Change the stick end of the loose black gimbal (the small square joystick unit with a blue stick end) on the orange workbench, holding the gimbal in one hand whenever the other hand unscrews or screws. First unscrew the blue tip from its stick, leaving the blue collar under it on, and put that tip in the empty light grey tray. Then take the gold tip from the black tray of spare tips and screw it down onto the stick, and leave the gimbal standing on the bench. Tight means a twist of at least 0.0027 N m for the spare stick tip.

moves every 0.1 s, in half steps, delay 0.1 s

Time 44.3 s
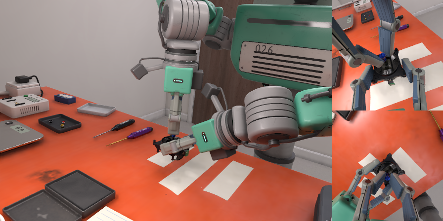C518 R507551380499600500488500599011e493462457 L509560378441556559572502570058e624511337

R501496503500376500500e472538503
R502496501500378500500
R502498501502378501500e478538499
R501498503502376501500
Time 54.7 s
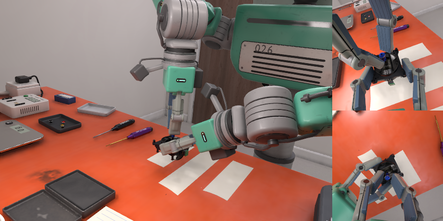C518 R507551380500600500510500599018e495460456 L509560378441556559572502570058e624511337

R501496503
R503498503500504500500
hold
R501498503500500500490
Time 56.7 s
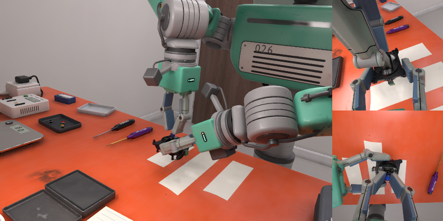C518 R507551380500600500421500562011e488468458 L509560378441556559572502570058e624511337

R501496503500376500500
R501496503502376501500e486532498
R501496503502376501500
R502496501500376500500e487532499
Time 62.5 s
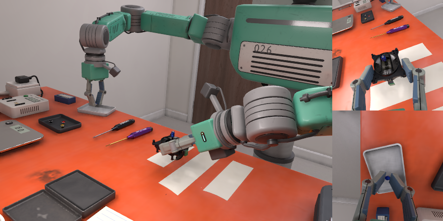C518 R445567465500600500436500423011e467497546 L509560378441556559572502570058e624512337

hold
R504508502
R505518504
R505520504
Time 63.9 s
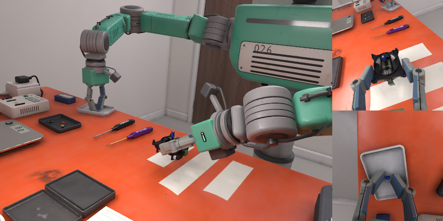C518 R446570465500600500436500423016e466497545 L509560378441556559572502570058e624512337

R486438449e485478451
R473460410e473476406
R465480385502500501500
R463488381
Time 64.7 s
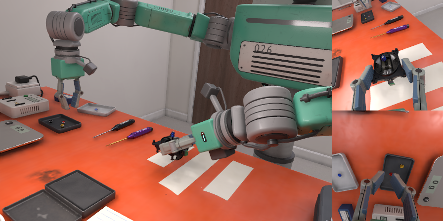C518 R434561428500600501436501423016e461491507 L509560378441556559572502570058e624512337

R489524466
R498530490
R502520501
hold
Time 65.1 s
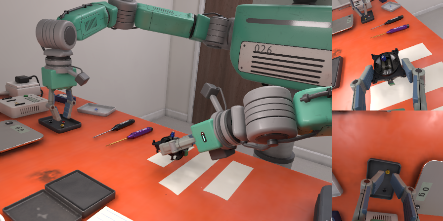C518 R432566423500600500436500423016e462493501 L509560378441556559572502570058e624511337

hold
hold
R504506500
R504514500
R504516500
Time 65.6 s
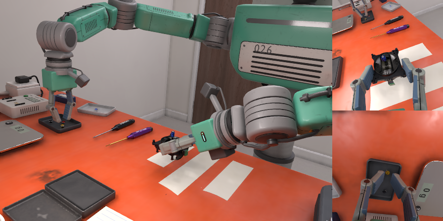C518 R432568423500600500436500423016e462493501 L509560378441556559572502570058e624511337

R503510499
R502506501
R504504502
R504502502
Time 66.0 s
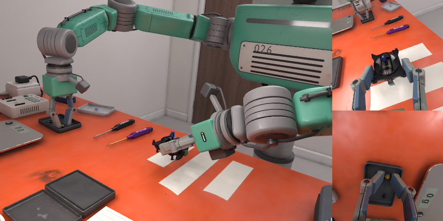C518 R432571423500600500436500423016e462494501 L509560378441556559572502570058e624511337

hold
hold
hold
R502496501500500500494
hold
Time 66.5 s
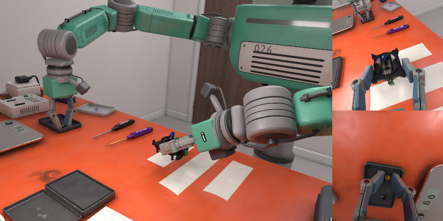C518 R432571423500600500436500423016e461495501 L509560378441556559572502570058e624511337

hold
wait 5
R504496500500500500496
hold
hold
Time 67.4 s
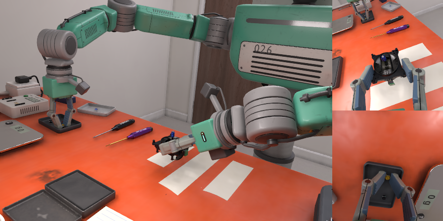C518 R432571423500600500436500423011e461495500 L509560378441556559572502570058e624511337

hold
hold
hold
R502484501
R502464501
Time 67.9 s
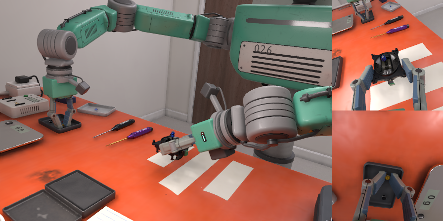C518 R432571423500600500436500423011e462494500 L509560378441556559572502570058e624511337

R513440495500492500500e503484499
R531420486500478500500e503480497
R556422471500458500500
R583438455500436500500
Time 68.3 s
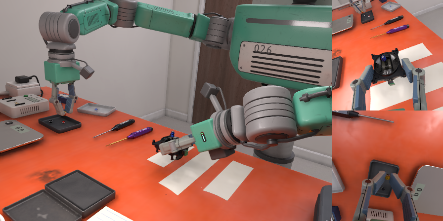C518 R437557420500600499449500414011e462489501 L509560378441556559572502570058e624511337

R601460443502422501500
R606470439502416501500e512490446
R608472438500414500500e513496444
R607474440500414500500e516494441
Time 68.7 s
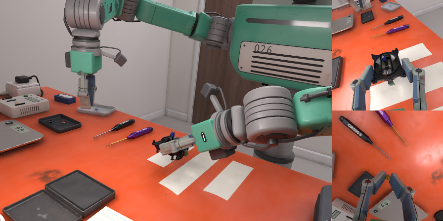C518 R459550408499600500506500400011e465485492 L509560378441556559572502570058e624511337

R607472441500414500500e521490437
R607472440501414498500e525492432
R607472440499414497500e528492429
R606474439498414499500e532496427
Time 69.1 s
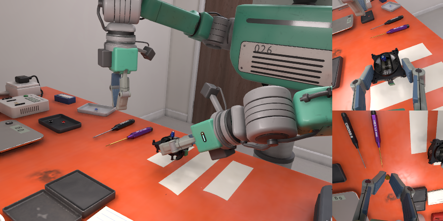C518 R481545395500600500564500423011e470482479 L509560378441556559572502570058e624511337

R599476444500418500500e534502427
R592478448500426500500
R583484455500434500500
R571494462500444500500
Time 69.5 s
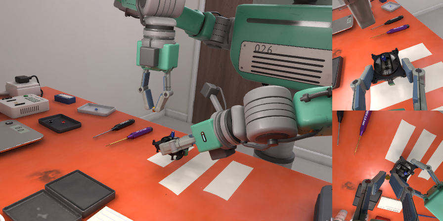C518 R500541384499600500595501468011e477481465 L509560378441556559572502570058e624511337

R552508473498460499500
R528524487498478499500e509526476
R511530496
R502526501500498500500
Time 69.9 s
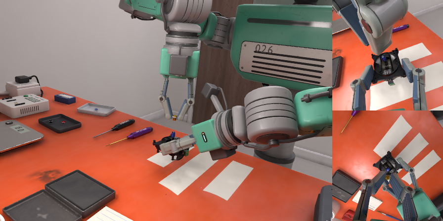C518 R507545380500600500599500487011e480484460 L509560378441556559572502570058e624511337

R501516503
hold
hold
hold
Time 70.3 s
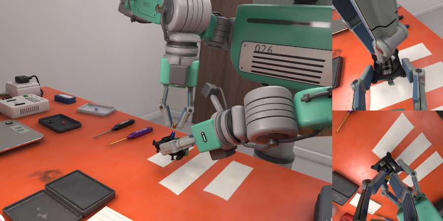C518 R507548380500600500599500487011e480485460 L509560378441556559572502570058e624511337

hold
hold
R499498502
R498498504
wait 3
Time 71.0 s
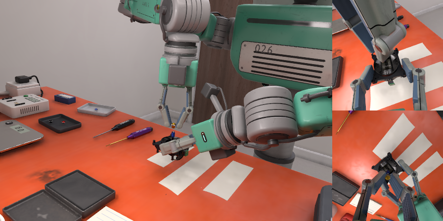C518 R507548380500600500599500487011e479485460 L509560378441556559572502570058e624511337

R502498501
R503500499
R503502499
R504502502
R503502503
R501502503
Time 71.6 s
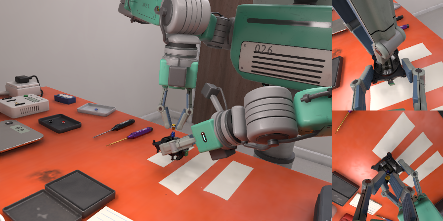C518 R507549380500600500599500487011e480486460 L509560378441556559572502570058e624511337

hold
R502498501500508500500
R502498501500548500500
R501498503498594499500e503494497
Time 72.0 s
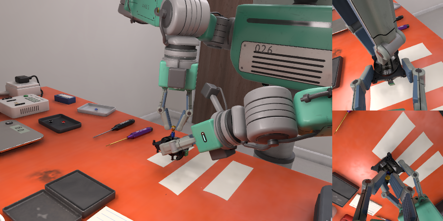C518 R507550380500600500598500482011e480485459 L509560378441556559572502570058e624511337

R501496503498618499500e503494497
R501496503500622500500
R501496503500622500500e507490494
R501496503500624500500
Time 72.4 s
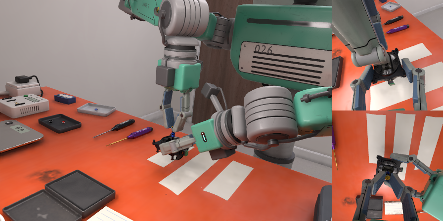C518 R507550380500600500552500415011e481482460 L509560378441555559572502570058e624511337

R501496503500624500500e506490496
R501496503500622500500
R501496503500624500500e509486495
R503496503500624500500
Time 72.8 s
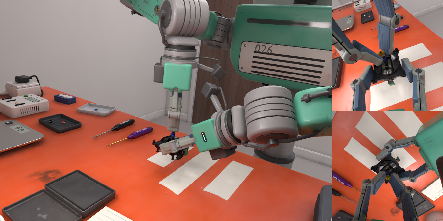C518 R507550380500600500466500406011e482478460 L509560378441555559572502570058e624511337

R503496503500624500500e510486493
R504496502500624500500
R504496502500622500500e512484492
R502496501500622500500
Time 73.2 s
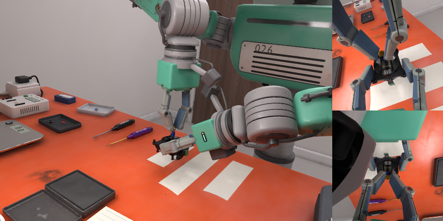C518 R507550380500600500405500468011e484474459 L509560378441556559572502570058e624511337

R501496503500624500500e514482493
R502496501500624500500
R504496502500622500500e518482491
R502496501500622500500
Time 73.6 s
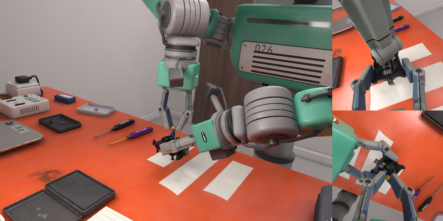C518 R507550380500600500415500553011e488468458 L509560378441555559572502570058e624511337

R502496501500624500500e521478492
R501496503500624500500
R501496503500622500500e525478489
R502496501500614500500
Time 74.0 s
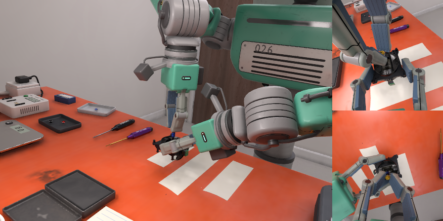C518 R507550380500600500489500599011e493462457 L509560378441555559572502570058e624511337

R502496501500574500500
R502496501499528502500
hold
R501496503500500500500
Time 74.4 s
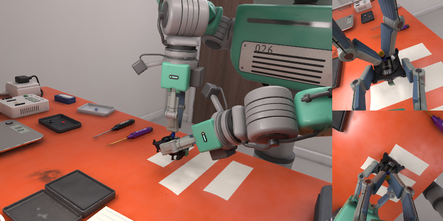C518 R507550380500600500532500595011e496459456 L509560378441555559572502570058e624511337

hold
R501496503500500500510
R501496503500500500507
Re493512497
hold
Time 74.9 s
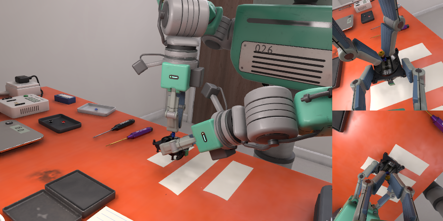C518 R507550380500600500533500595016e495460456 L509560378441556559572502570058e624511337

R501498503500492500500
R501498503500450500500
R501498503500406500500e477530502
R501498503500382500500
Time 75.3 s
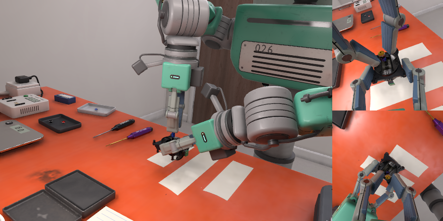C518 R507550380500600500509500600018e493462457 L510560378441556559572502570058e624511337

R501498503500378500500e472540503
R501496503500376500500
R501498503500376500500e479536501
R502498501500378500500
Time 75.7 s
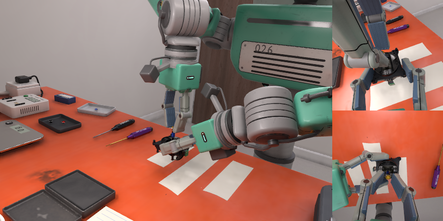C518 R507550380500600500428500570018e488469458 L509560378441556559572502570058e624511337

R502498501500378500500e483534499
R501496503500376500500
R501498503500378500500e485534500
R503498503500376500500
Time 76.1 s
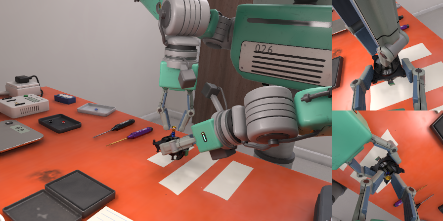C518 R507550380500600500401500488018e484474459 L509560378441556559572502570058e624511337

R501498503500378500500
R501496503498378499500e489526499
R502498501500376500500
R502498501499376502500e493528497
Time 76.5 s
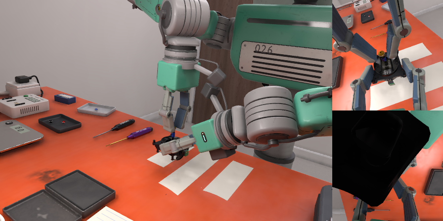C518 R507550380500600500447500415018e482479459 L509560378441556559572502570058e624511337

R502496501500376500500
R501498503500376500500e494524499
R501496503500378500500
R501498503500378500500e495524497
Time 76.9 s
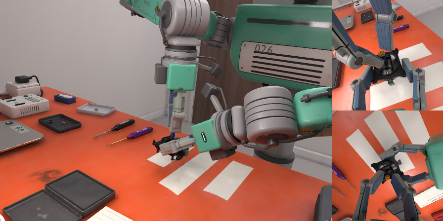C518 R507550380500600500533500406018e481482460 L509560378441556559572502570058e624511337

R502498501500376500500
R501498503500376500500e495526497
R503496503500384500500
R501496503500426500500
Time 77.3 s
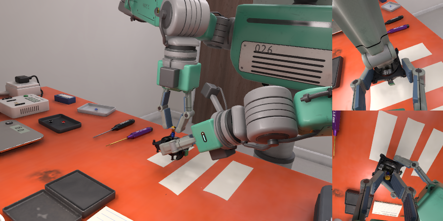C518 R507550380500600500594500466018e479486460 L509560378441556559572502570058e624511337

hold
hold
hold
R502498501
R502500501500500500491
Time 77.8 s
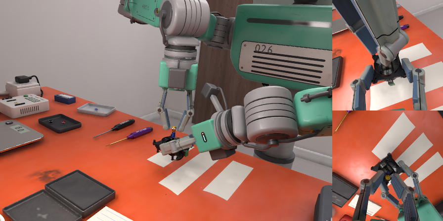C518 R507550380500600500599500488018e479486460 L509560378441556559572502570057e624511337

hold
R503498503
hold
R501496503498508499500
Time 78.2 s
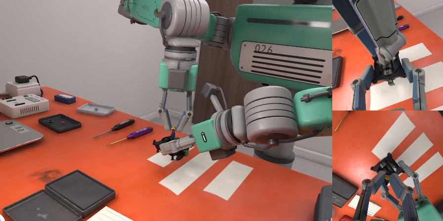C518 R507550380500600500599500488011e479486460 L509560378441556559572502570057e624511337

R502496501500550500500e502504496
R501498503500594500500
R502498501500618500500e506490496
R501496503500624500500
